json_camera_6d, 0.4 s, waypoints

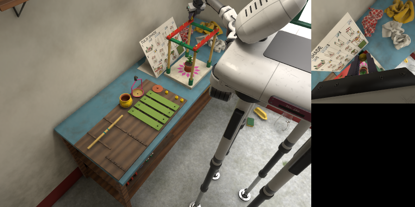R 251 -604 1578, -14 30 94, 93 -27 22, 21. Base. Camera 1189, -1 -65 -76
{"arm": {"position": [0.251, -0.604, 1.578], "rotation": [-0.327, -0.912, 0.246, 0.935, -0.274, 0.225], "gripper": 0.021}, "base": [0.000, 0.000, 0.000]}

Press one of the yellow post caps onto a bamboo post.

{"arm": {"position": [0.252, -0.599, 1.583], "rotation": [-0.327, -0.912, 0.247, 0.935, -0.274, 0.225], "gripper": 0.000}, "base": [0.000, 0.000, 0.000]}
